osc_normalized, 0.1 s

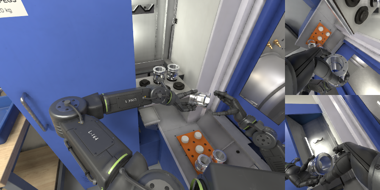R 490 -6 1058, 21 97 -8, 88 -15 46, 81, tips 13 -11 103, 18 89 104, 3 89 105, -11 90 103, -24 88 85. L 508 82 1059, 33 -93 13, -13 10 99, 67, tips 13 1 105, 19 -81 105, 3 -76 105, -10 -73 102, -23 -74 92. Base. Camera 5 220 1478, 75 14 -64, 17 -99 -2

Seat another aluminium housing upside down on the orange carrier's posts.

[0.003, 0.034, -0.004, 0.029, -0.006, -0.028, -1.00, 0.000, 0.000, 0.000, 0.000, 0.000, 0.000, 0.000, 0.000, 0.000, 0.000, 0.000, 0.000, 0.000, 0.000, 0.000, 0.000, 0.000, 0.000, 0.000, 0.000, 0.000, -0.30, 0.000, 0.000, 0.000, 0.000, 0.000, 0.000, 0.000, 0.000, 0.000, 0.000, 0.000, 0.000, 0.000, 0.000, 0.000, 0.000, 0.000, 0.000]
